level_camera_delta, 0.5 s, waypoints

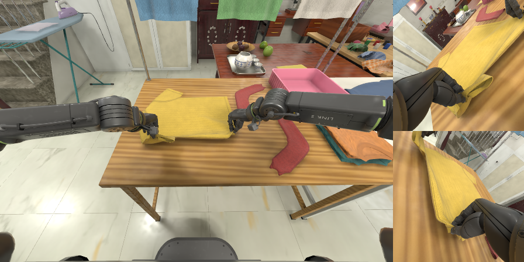R 150 430 392, 0 100 0, -67 0 74, 1, tips 12 31 105, 18 44 106, 5 44 106, -11 39 102, -23 40 92. L -153 396 337, 0 100 0, -17 0 -98, 0, tips 12 -33 105, 18 -44 106, 3 -43 106, -10 -39 103, -23 -40 92. Base. Head 0 48. Camera 1249, 0 75 67, 100 0 0

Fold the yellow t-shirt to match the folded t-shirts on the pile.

R500498502500502500499t505535481i498481491m500490495r500500499l500500500 L500496505500499500500t505464480i497520490m501511494r500500500l499500500 B500500500
